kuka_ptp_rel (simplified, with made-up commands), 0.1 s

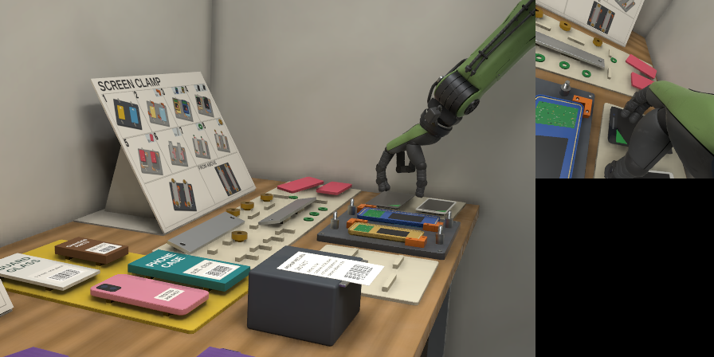R joints -43 51 80 -27 95, 183 -566 58, -1 4 -100, 57 -82 -4, 70, tips 15 5 124, 24 89 125, 7 89 125, -10 40 66. Torso joints 911. Base. Camera 690 716 345, -17 -96 -20, -99 17 4

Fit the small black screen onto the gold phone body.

PTP_REL {A1 -0.70, A2 0.52, A3 -1.43, A4 4.27, A5 -2.49}
GRIP(69.9)
